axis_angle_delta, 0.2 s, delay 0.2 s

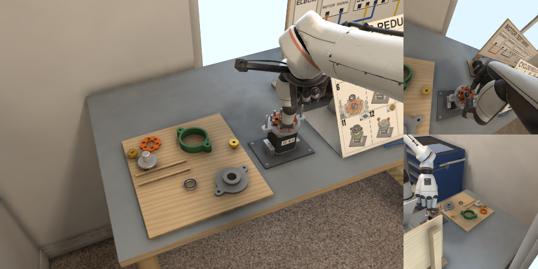R 553 -157 111, 1 -1 -100, 70 -72 1, 13, tips 24 42 155, 25 91 156, 9 62 105, -14 57 94, -30 56 84. Camera 107 315 635, 65 -35 -67, -53 -85 -7

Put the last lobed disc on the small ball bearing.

position: 0.8 1.1 2.0; rotation: -0.01 0.01 1.00 17.4; gripper: 3.0; thumb: -0.3 -1.4 0.6; index: -0.3 1.3 0.6; middle: -0.1 0.0 0.1; ring: 0.0 0.0 0.0; little: 0.0 0.0 0.0
